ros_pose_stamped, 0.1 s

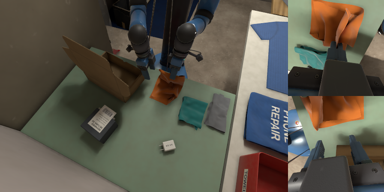R 523 72 98, -1 24 -97, 100 4 0, 60. L 493 191 96, 28 1 -96, -96 -4 -28, 3. Base. Camera 944 262 702, -41 -23 -88, -44 90 -2
right_pose: {position: {x: 0.5226, y: 0.0718, z: 0.0977}, orientation: {x: -0.687, y: -0.716, z: -0.085, w: 0.089}}
right_gripper: {position: 0.0601}
left_pose: {position: {x: 0.4930, y: 0.1905, z: 0.0957}, orientation: {x: -0.714, y: 0.686, z: -0.098, w: 0.099}}
left_gripper: {position: 0.0027}
base: {forward: 0.0000, left: 0.0000, turn_left: 0.000}

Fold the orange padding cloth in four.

right_pose: {position: {x: 0.5225, y: 0.0718, z: 0.0977}, orientation: {x: -0.687, y: -0.716, z: -0.085, w: 0.089}}
left_pose: {position: {x: 0.4976, y: 0.1912, z: 0.0945}, orientation: {x: -0.715, y: 0.688, z: -0.088, w: 0.089}}
left_gripper: {position: 0.0001}
base: {forward: 0.0000, left: -0.0002, turn_left: 0.000}
